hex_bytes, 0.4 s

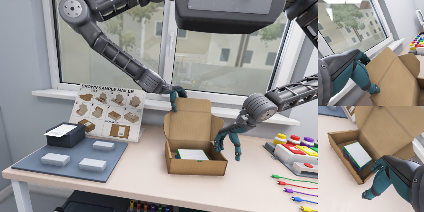R 305 312 503, 9 98 -19, -42 21 88, 76, tips 15 1 124, 21 92 125, 4 92 125, -12 93 122. L 122 170 684, 44 86 28, -54 50 -68, 76, tips 15 -1 124, 21 -92 125, 4 -92 126, -12 -93 122. Base. Camera 1230, 2 27 96, 100 -9 0

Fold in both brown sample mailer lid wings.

8437CC85F80280F84634780080080080080080080080080080080080086B892825ACB72CA9335980280280D800800800800800800800800800800800800
